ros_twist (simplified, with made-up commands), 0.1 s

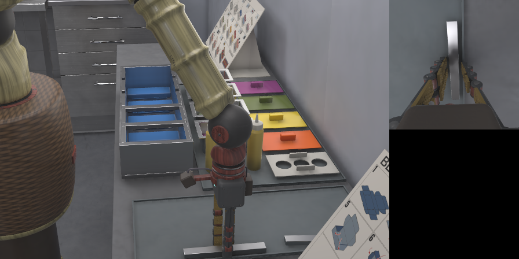R 563 -391 29, 0 -1 -100, 4 -100 1, 29. Base. Camera 424 -1225 749, 8 88 -47, 100 -8 1

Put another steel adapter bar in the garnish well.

twist: {linear: {x: 0.000, y: 0.000, z: 0.000}, angular: {x: 0.00, y: 0.00, z: 0.00}}
gripper: {position: 0.013}
cmd_vel: {linear: {x: 0.000, y: 0.000}, angular: {z: 0.00}}
